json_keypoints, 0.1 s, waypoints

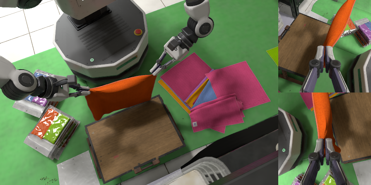R 459 -271 524, 11 59 -80, 89 -41 -19, 2. L 541 -18 516, -2 -82 -57, -98 -8 15, 2. Camera 822 -259 1166, -35 20 -92, 58 81 -4
{"right": {"points": [446.0, -342.3, 619.3, 448.7, -266.6, 525.6, 468.6, -275.7, 521.4]}, "left": {"points": [543.4, 80.4, 584.4, 530.1, -18.9, 517.6, 551.6, -17.2, 514.3]}}

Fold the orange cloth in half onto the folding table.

{"right": {"points": [445.9, -342.7, 618.9, 449.8, -267.4, 525.0, 467.6, -275.7, 521.3]}, "left": {"points": [543.0, 80.3, 584.6, 531.0, -18.9, 517.5, 550.7, -17.2, 514.5]}}
